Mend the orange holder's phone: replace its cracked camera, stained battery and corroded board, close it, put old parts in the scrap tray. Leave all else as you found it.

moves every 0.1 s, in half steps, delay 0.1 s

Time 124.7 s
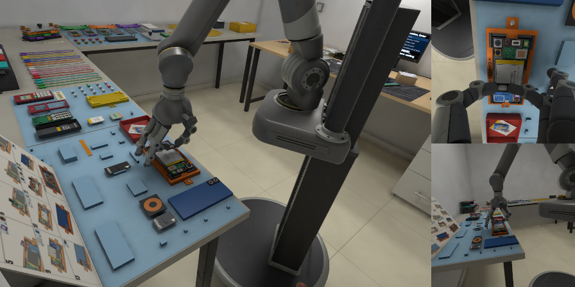C534 R477620418498600499422498438019t500477658i530597675m500520660r470595676e534474443

R477510537
R471514548
R474512543
R482510530
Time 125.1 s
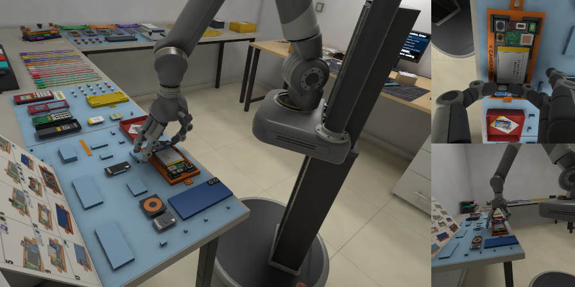C534 R472623426498600499422498438019t500477658i530596676m500520660r470594676e530476447

R492512517
R497514506
R500512500
R500508500
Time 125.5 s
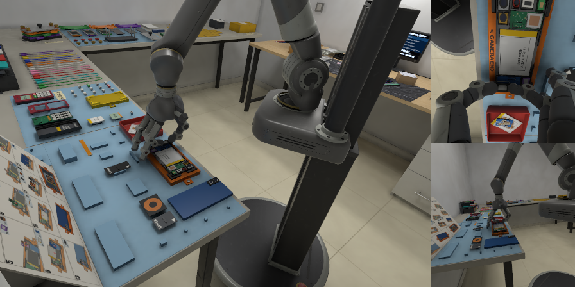C534 R470626429498600499422498438019t500477658i530596676m500520660r470594676e527477447

R500504500
hold
hold
Rt500503499i500499500m500495498
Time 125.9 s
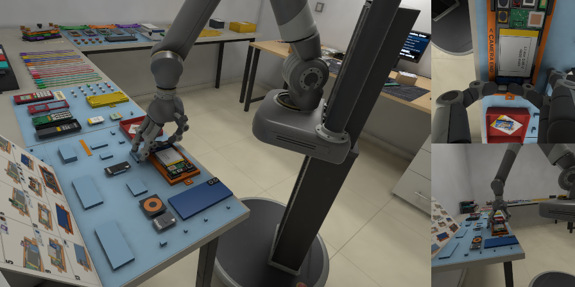C534 R470626429498600499422498438019t500477658i530595676m500520660r470594676e527478447

R500498500t500499500i500499500m500499500
R500496500t500498500i500501500m500502500
R500496500t500497500i500501500m500503500
R500494500t500498500i500507497r500507497
R500494500i500516491r500515492
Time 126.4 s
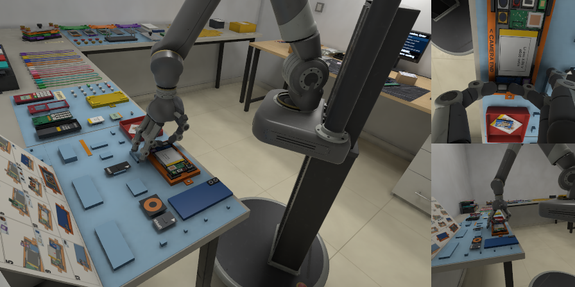C534 R470626429498600499422498438024t500475658i530597676m500522660r470595675e528477447

R500496500i500517490r500522488
R500498500i500515490r500519488
Ri500512491r500515489
Rt500501500i500511491
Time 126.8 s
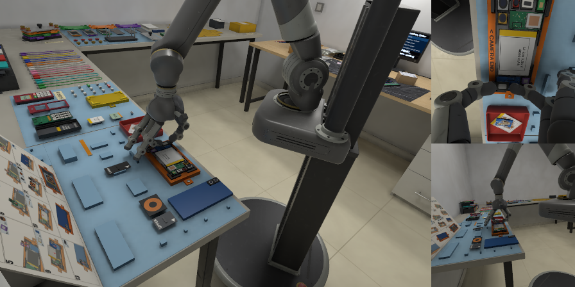C534 R470625429498600499422498438025t500475658i530617664m500522660r470619662e528477447

R500498502t500505500i500508493m500495500r500506495
R497496506
R495496507t500505500m500495500
R495500505t500504500m500495500
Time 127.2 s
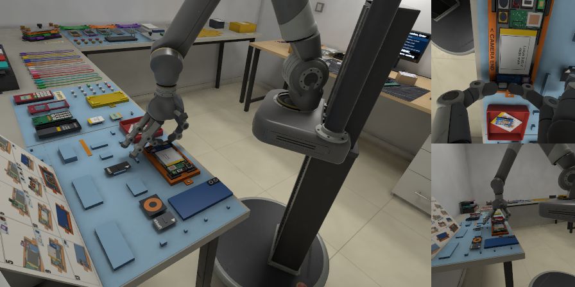C534 R470624430498600499422498438016t500479658i530624657m500518660r470625657e528477448

R498504502
R500508500t500503500
R500510500t500501499i500499501m500497498r500499501
R500512500t500502500i500501500m500500499r500500499
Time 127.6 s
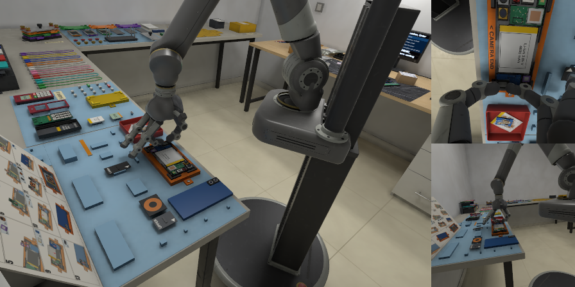C534 R469626430498600499422498438009t500482658i530624657m500514660r470625657e527477448

R500512500r500500499
R500514498t500501500i500499501m500498500r500499500
R500516498t500502499i500496504m500494498r500497503
R500518498t500504499i500492506m500491497r500495504
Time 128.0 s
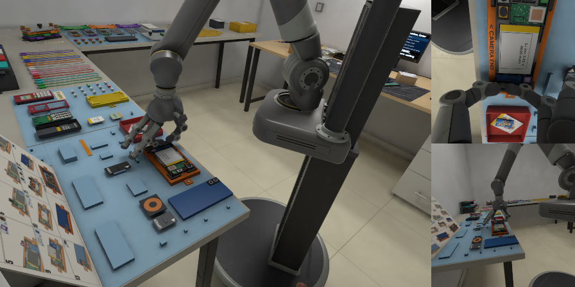C534 R469627430498600499422498438007t500483656i530623659m500513658r470623658e526478448

R500520500t500504499i500490508r500492506
R500518498r500492506
Ri500492506m500499501r500492506
Rt500501502i500492505m500502502r500492505
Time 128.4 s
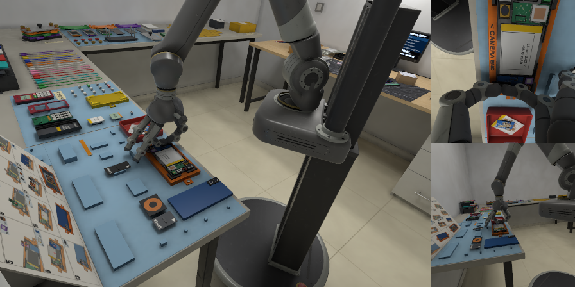C534 R470628431498600499421498438000t500485653i530613667m500506654r470614665e526478448

Rt500501503i500492505m500503503r500492505
Rt500500503i500494504m500504503r500492505
Rt500499504i500495502m500505504r500496503
Ri500499500
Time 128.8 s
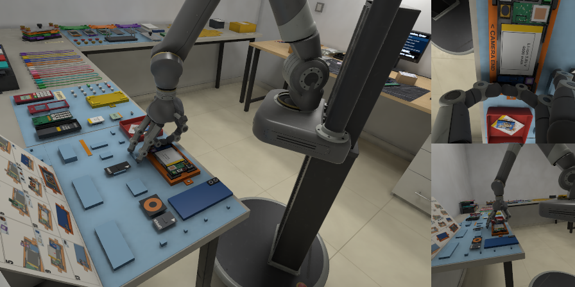C534 R470628431498600499421498438000t500485653i530604672m500506655r470605670e526478448

Rt500498504i500503498m500506505r500502499
R497510495i500507496m500507505r500504498
R497502495t500497504i500513492m500508505r500511493
R497496495t500497504i500516489m500509505r500514490
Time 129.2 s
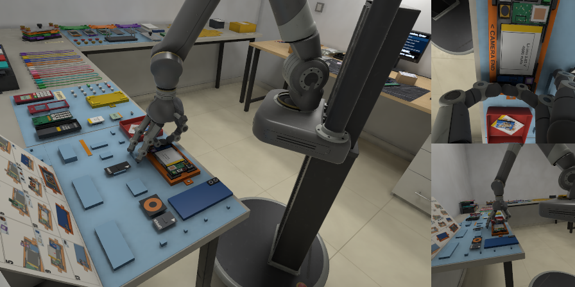C534 R470627430498600499422498438002t500484655i530611668m500509657r470610668e526478448

R498488498t500497503i500513490r500514490
R500484498m500506502r500510492
R500480500i500505496m500503501
R486476502m500501500
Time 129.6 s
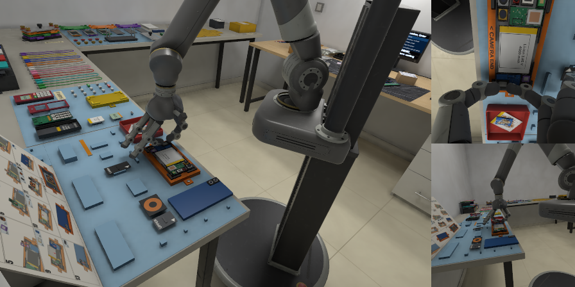C534 R469624430498600499422498438012t500481658i530623659m500517660r470624657e529477448

R465472501
R437480501i500502498
R413492502498500502500e458524498
R400500504
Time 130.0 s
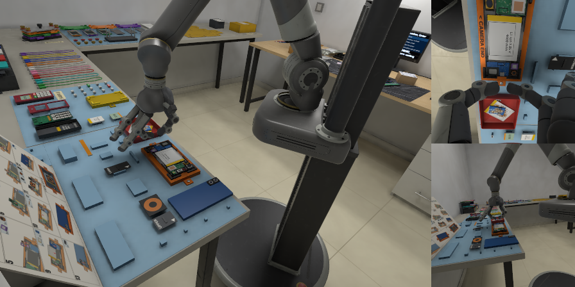C534 R457619431498600498422497438013t500481658i530623659m500517660r470625657e524479448

R396500504497500504500
R396500504i500503497
R398500504497500504500
R398500504497500504500
